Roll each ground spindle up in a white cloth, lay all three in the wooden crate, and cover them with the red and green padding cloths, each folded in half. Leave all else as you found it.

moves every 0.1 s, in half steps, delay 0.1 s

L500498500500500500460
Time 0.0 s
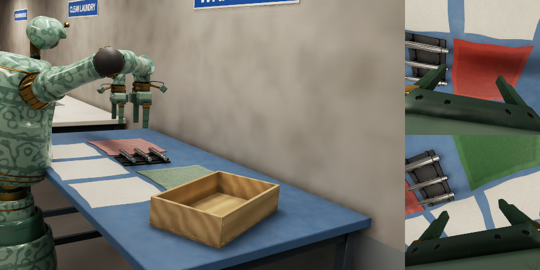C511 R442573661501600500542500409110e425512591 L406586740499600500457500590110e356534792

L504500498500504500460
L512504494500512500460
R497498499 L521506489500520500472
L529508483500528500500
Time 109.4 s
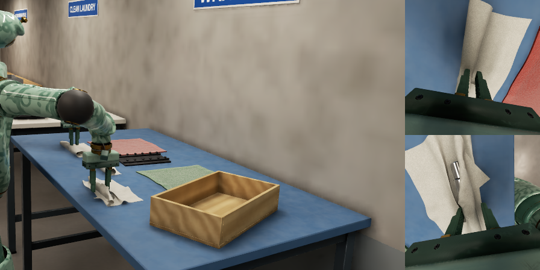C511 R418619597500600500416500446038e416540529 L358616735500600500584500554014e286559745

R487500491
R487500493
R487500493
R487498493
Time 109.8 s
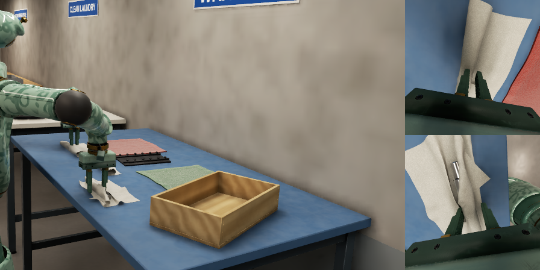C511 R416619596500600500416500446038e415540527 L358616735500600500584500554014e286559745

R489498492
R490500494
R491500496
R494500496
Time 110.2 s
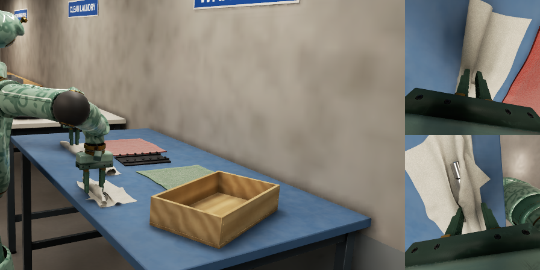C511 R414619594500600500416500446038e414541526 L358616735500600500584500554014e286559745

hold
hold
R500498500500502500462
R503498501
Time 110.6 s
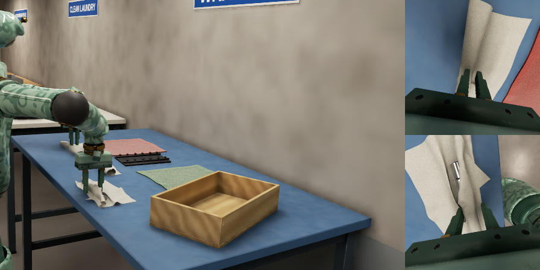C511 R414619594500600500415500447038e414541525 L358616735500600500584500554014e286559745

R504500503
hold
hold
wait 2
R504488503
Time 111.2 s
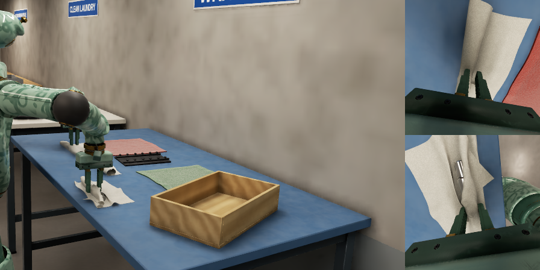C511 R414619595499600500415500447026e415541526 L358616735500600500584500554014e286559745

R506474504501500497500
R509458504501498497500
R510446506
R514444511
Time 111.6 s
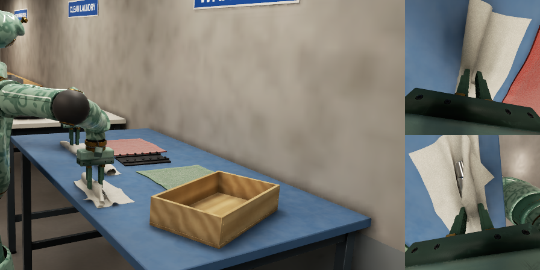C511 R416614595500600501416500446026e414538525 L358616735500600500584500554014e286559745

R521446514499500498500
R524450517
R527454518
R529456517
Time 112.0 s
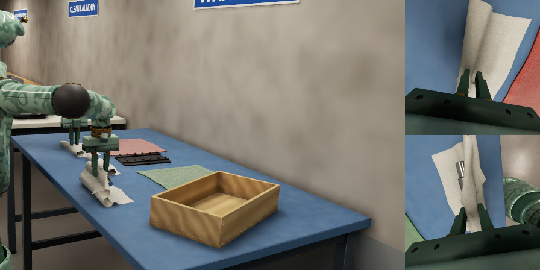C511 R420603598500600500416500446026e415534527 L358616735500600500584500554014e286559745

R529454517e505472515
R530454519
R531456520
R531460522
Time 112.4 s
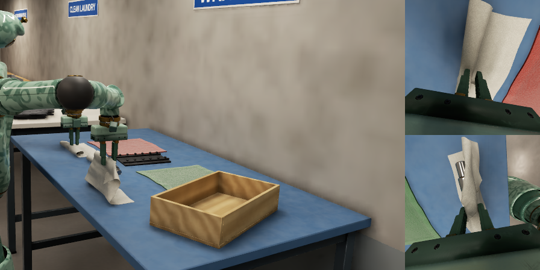C511 R426594602500600500416500446026e416529531 L358616735500600500584500554014e286559745

R533464521
R536470522
R540474525
R542478526
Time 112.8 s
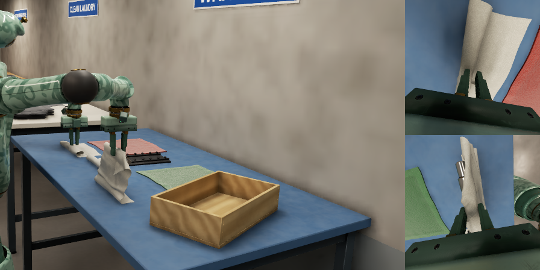C511 R434588607501600500416501446026e418526537 L358616735500600500584500554014e286559745

R543482527
R540484525
R534484523
R527486518
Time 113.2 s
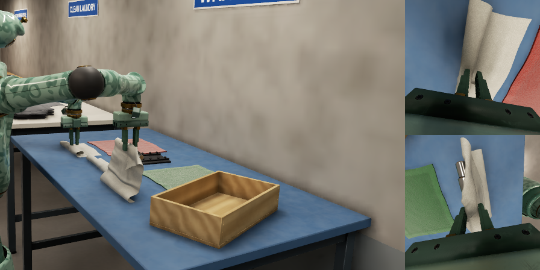C511 R442585612500600500416500446026e421525544 L358616735500600500584500554014e286559745

R520490512
R510492506
hold
hold
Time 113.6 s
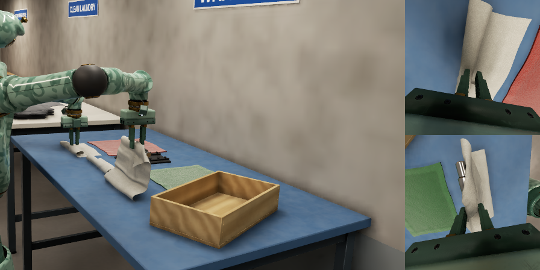C511 R446584615501600500416501446026e421524546 L358616735500600500584500554014e286559745

hold
hold
hold
hold
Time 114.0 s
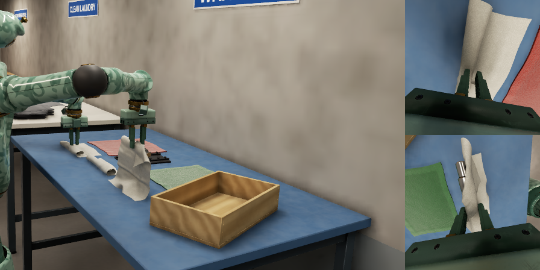C511 R446584615501600500416501446026e421524546 L358616735500600500584500554014e286559745

hold
hold
hold
hold
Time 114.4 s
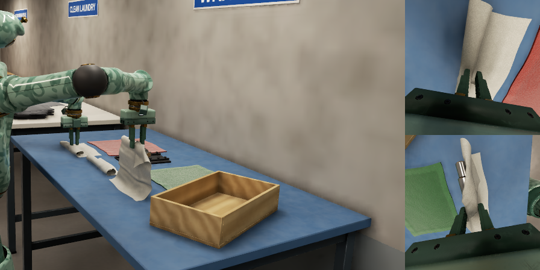C511 R446584614501600500416501446026e421524546 L358616735500600500584500554014e286559745

hold
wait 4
R506492504
R513490507
R520488512
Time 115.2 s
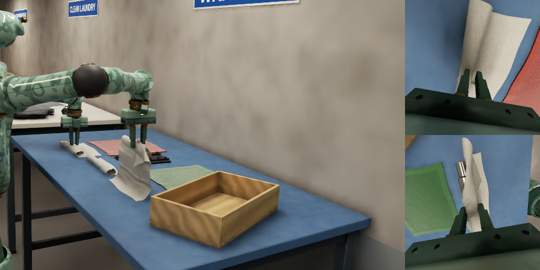C511 R447583615501600500416501446026e421524547 L358616735500600500584500554014e286559745

R522488516498500501500
R515492512
R505498504
R492506493502500499500
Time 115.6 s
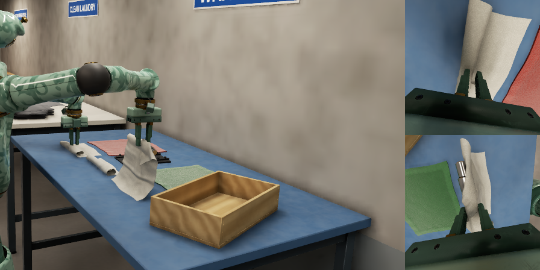C511 R451583618500600499416500446026e422523551 L358616735500600500584500554014e286559745

R480512488
R474518484
R472520485
R472520485
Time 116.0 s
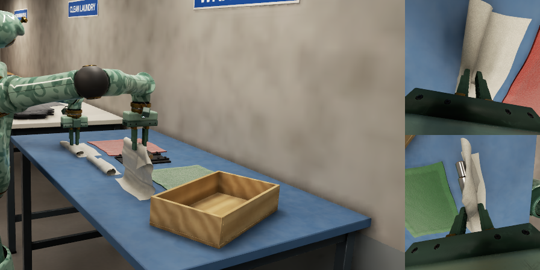C511 R446587615501600500416501446026e422526546 L358616735500600500584500554014e286559745

R474520484
R475522486
R475524486
R477524485
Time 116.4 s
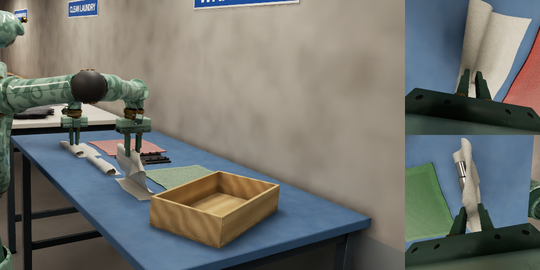C511 R441593612500600500416500446026e421528542 L358616735500600500584500554014e286559745

R477522485
R477524485
R475524486
R477524485
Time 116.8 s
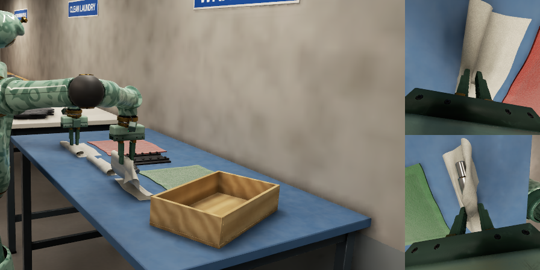C511 R437599609501600500416501446026e420531539 L358616735500600500584500554014e286559745

R475522486
R475522486
R477522485
R475524486499500503500
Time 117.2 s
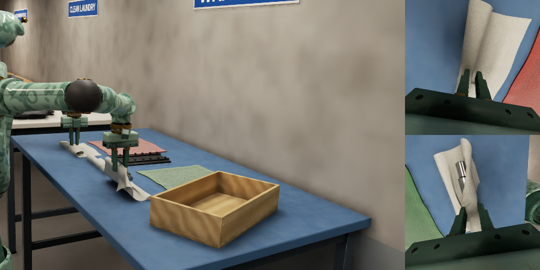C511 R432605606501600500416501446026e419534536 L358616735500600500584500554014e286559745

R475524486
R477522485
R475522486
R475522486
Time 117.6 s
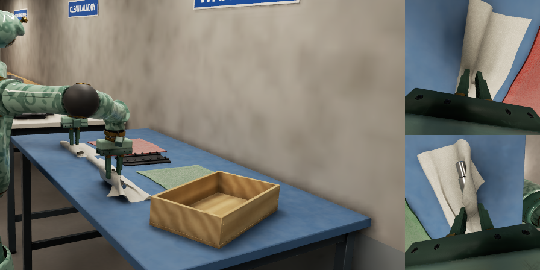C511 R427610603500600500416500446026e418537533 L358616735500600500584500554014e286559745

R475522486
R474520484e495502489
R474516484
R474512484
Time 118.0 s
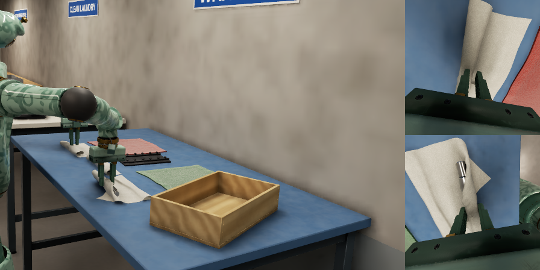C511 R422616600500600500416500446026e417538531 L358616735500600500584500554014e286559745

R475512486
R481508489
R487504491
R493500495
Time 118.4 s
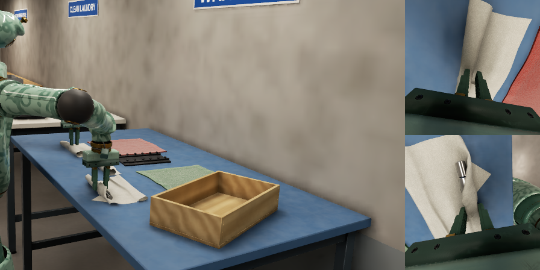C511 R419618597500600500416500446026e416540528 L358616735500600500584500554014e286559745

hold
hold
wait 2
R498498501
R497498499502500499500
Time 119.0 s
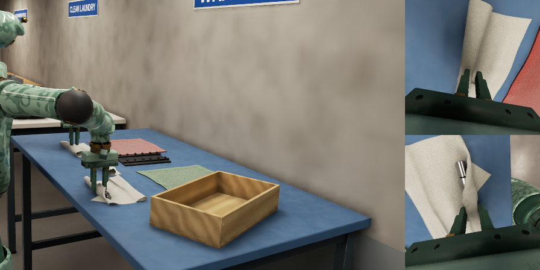C511 R418619597499600500416499446026e416540528 L358616735500600500584500554014e286559745

R497500499
R500496500500500500500
hold
hold
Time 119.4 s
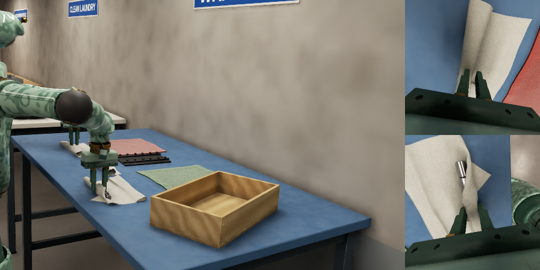C511 R418619597500600500416500446026e416540528 L358616735500600500584500554014e286559745

hold
hold
hold
R497500499500500500513
hold
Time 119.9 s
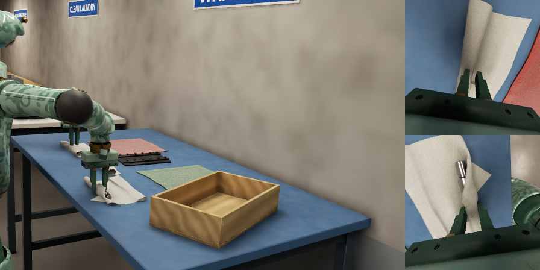C511 R418619597500600500416500446038e416540528 L358616735500600500584500554014e286559745

hold
R500498500
hold
hold
R500494500 L500496500
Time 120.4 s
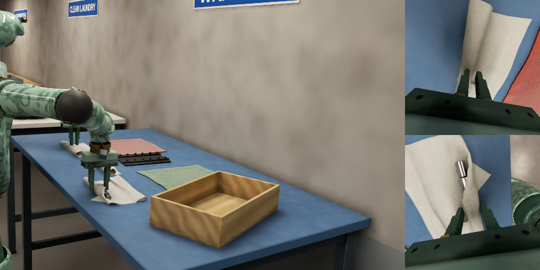C511 R418618597500600500416500446039e416540528 L358616735500600500584500554014e286559745

R500488500 L500494500
R498480501 L497490499
R497474499 L497486499
R500474500501502497500 L499486498
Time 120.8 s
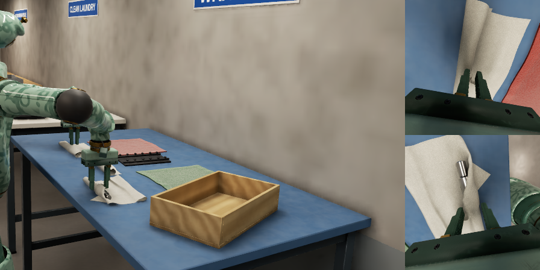C511 R418616597500600500416500446039e416539527 L357614735500600500584500554014e286558745

R500478500 L499488498
R500484500500500500500 L500492500
R500488500 L498494501
R499492498
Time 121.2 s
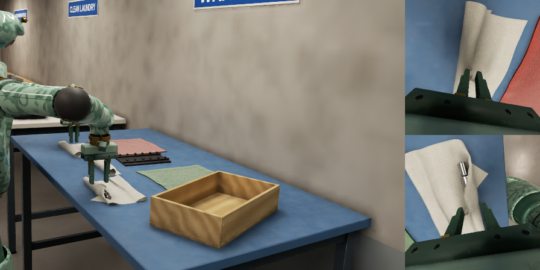C511 R418612597500600500415501447039e415538527 L358612735500600500584500554014e286557745

R499496498
L499498498
hold
R498500501500500500476
R495500498 L493498495
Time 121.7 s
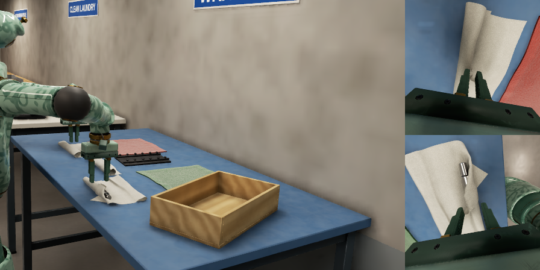C511 R418611597500600500415500447039e415538527 L357612735500600500584500554014e286557745

R491500496 L483498488
R485498492 L473498482
R482498491 L468498481
R485502492 L471502483501500502500
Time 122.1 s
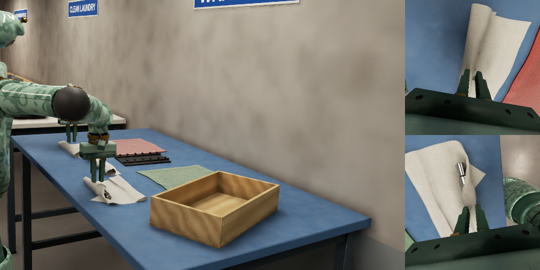C511 R416611596500600500415500447015e414538525 L354612732500600500584500554014e281556746

R488504495 L478508487
R494506496 L487512491
R497506499 L493512495
L496508497
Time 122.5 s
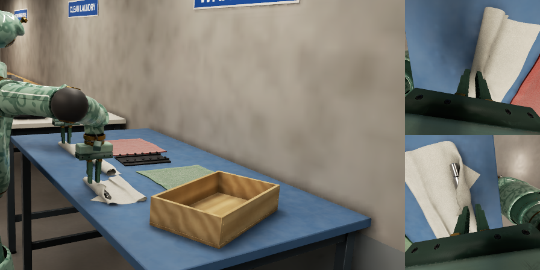C511 R414612595500600500415500447015e414539525 L350614730500600501584500553014e279557745

R500502500
hold
hold
hold
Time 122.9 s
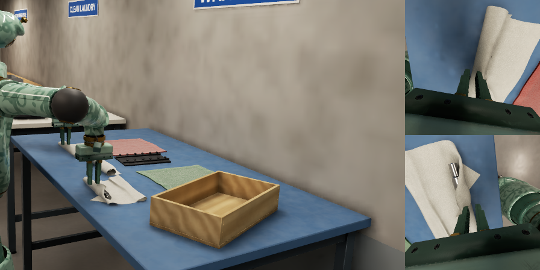C511 R414613595500600500415500447015e414539525 L349614730500600500584500554014e279557745

R496500497
R496502497
R496504497
R499506498
R499506498
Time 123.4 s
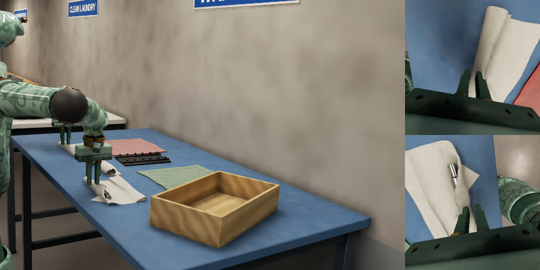C511 R414613595500600500415500447015e414539524 L349614730500600500584500554014e279557745

R500506500
R498506501
R498506501
R499506498
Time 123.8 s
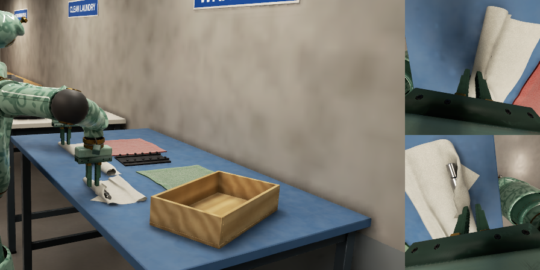C511 R414615595500600500415500447014e414539525 L349614730500600500584500554014e279557745

R499500498
hold
R500500500
hold
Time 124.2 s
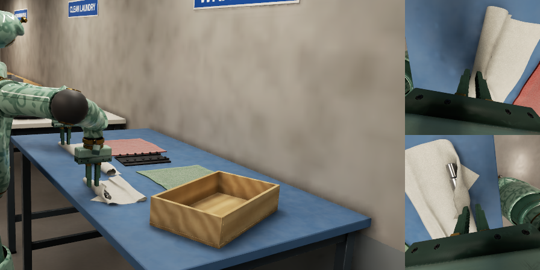C511 R414615595500600500415500447014e414539525 L349614730499600500584500554014e279557745

hold
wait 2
L496500497
L494502496
hold
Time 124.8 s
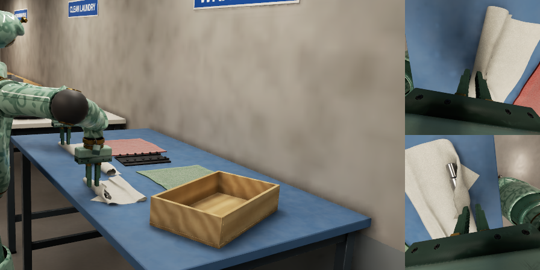C511 R414615595500600500415500447015e414539525 L349615729500600500584500554014e279557745

L495502498499500498500
L496504497
L499504498
L499506498
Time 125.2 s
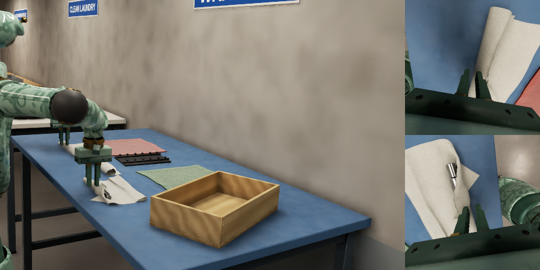C511 R413615595500600500415500447015e414540525 L348615729500600500584500554014e278557745

L500506500
L500506500
L500504500
L500500500
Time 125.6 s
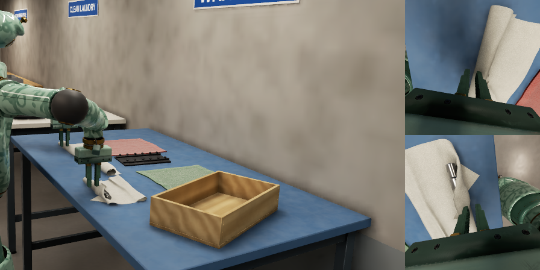C511 R413615595500600500415500447015e414539525 L348616729500600500584500554013e278558745

L500498500
hold
hold
hold
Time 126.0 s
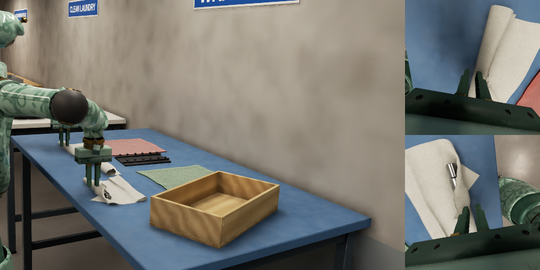C511 R414615595500600500415500447015e414539525 L348616729500600500584500554014e278557745

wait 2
L500502500
R500502500 L500504500
R506502504 L504504503
R511502508 L510504506
R513504509 L516504510
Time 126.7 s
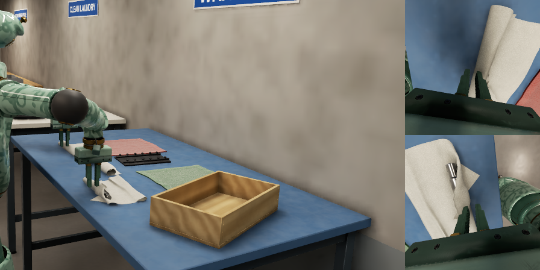C511 R414615595500600500415501447014e414539526 L349616729501600500584499554013e278558745

R515504508 L516506510
R515504508 L513506509
R515504508 L513506509
R513504509 L513506509
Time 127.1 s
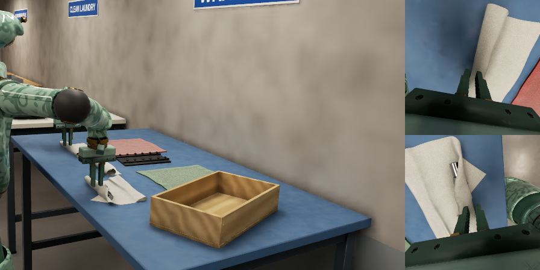C511 R417615597501600500415501447015e415539527 L352616731501600500584499554014e281558745

R513504509 L513506509
R515506508 L513506507
R515506508 L513506507
R514504506 L513504509
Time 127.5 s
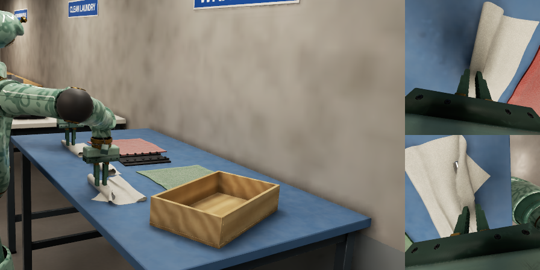C511 R420615599501600500415501447015e417539529 L355616733501600500585499553014e283558745

R513502507 L515504508
R513500509 L515502508
R513500509500500500497 L513502507
R513502509500500500509 L513502509
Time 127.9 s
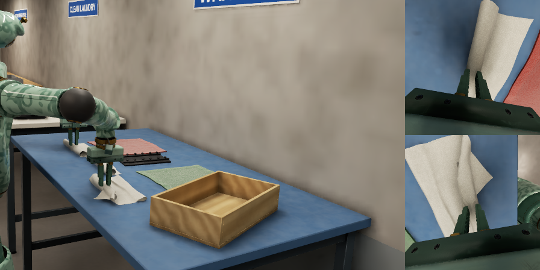C511 R423615600500600500415500447015e418539531 L358616735500600500584500553014e286559745

R515504508 L513502509
R515504508 L513502509
R515504508 L513504509
R513506509 L513506509
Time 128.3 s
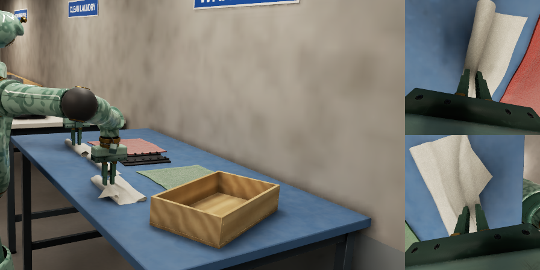C511 R426614602500600500415500447014e419539533 L360616737500600500584500553014e289559745

R513506509 L515506508
R515506508 L513506509
R513506509 L513506507
R509506504 L509506504
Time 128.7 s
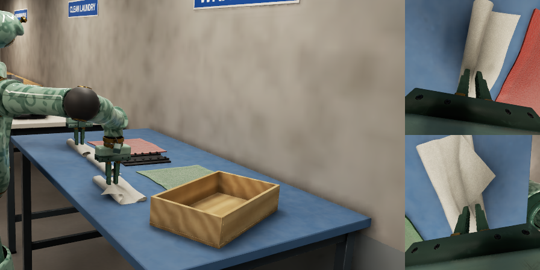C511 R428614604500600500415500447014e419539535 L363616738500600500585500553014e291560744

hold
hold
L500508500
hold
hold
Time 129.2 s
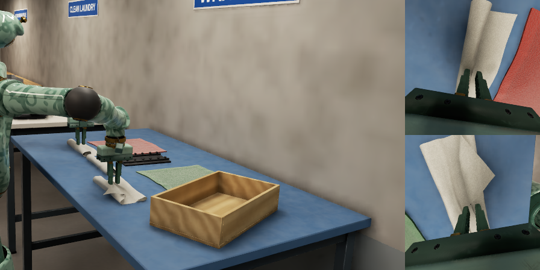C511 R429614604500600500415500447014e420539536 L364616739500600500584500554014e292560744

R502502499 L500502500
R502494499 L500494500
R497486499501500497500 L496486497
R488480495 L487480493
R478484489 L478484489
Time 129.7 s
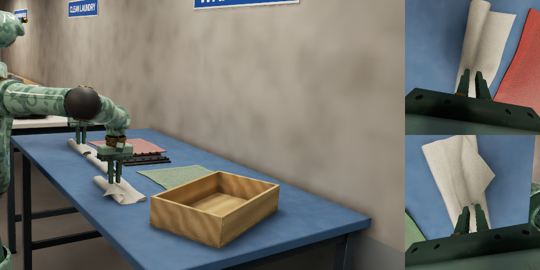C511 R429613604500600500415501447014e419538534 L364614739500600500585500553014e291558745

R473492482 L472494485
R473500482 L472500481
R474502484 L473502482
R480506488 L480506488
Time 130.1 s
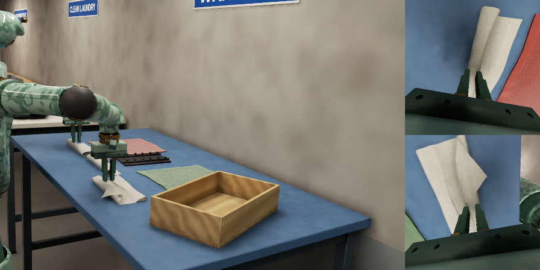C511 R424611601501600501415501447014e417538530 L358613735501600500584499554014e286557745

R489510492 L488510495
R495510496 L496508497
R497504499 L499504498
hold
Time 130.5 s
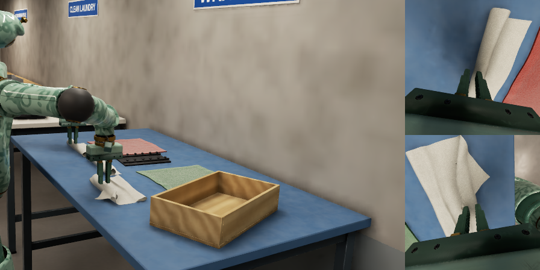C511 R422613599501600500415501447014e417539529 L356614734500600500584500554014e285558745

hold
hold
hold
hold
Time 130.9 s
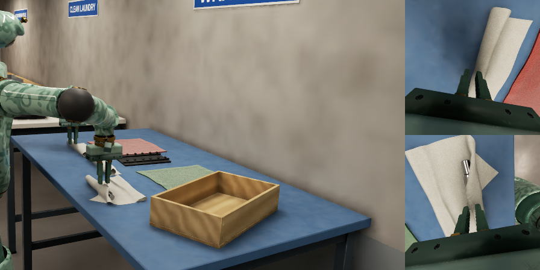C511 R421613600501600500415501447014e417539529 L356614734500600500584500554014e285558745

hold
L497500499
hold
L496502500
L496504500
